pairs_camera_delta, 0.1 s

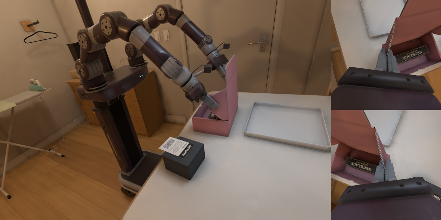R 192 -21 660, 76 59 29, -5 50 -87, 6. L 321 -165 855, 49 86 -10, -81 42 -41, 6. Base. Camera 502, -18 -86 -48

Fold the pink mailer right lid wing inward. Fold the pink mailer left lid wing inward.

R: position x=+1 y=-5 z=+8 rotation rx=+1.8 ry=+6.4 rz=+3.4 grip=-6 | L: position x=-7 y=+3 z=-4 rotation rx=-1.8 ry=-6.9 rz=-3.6 grip=-1 | base forward=+0 left=+0 turn_left=+0.0
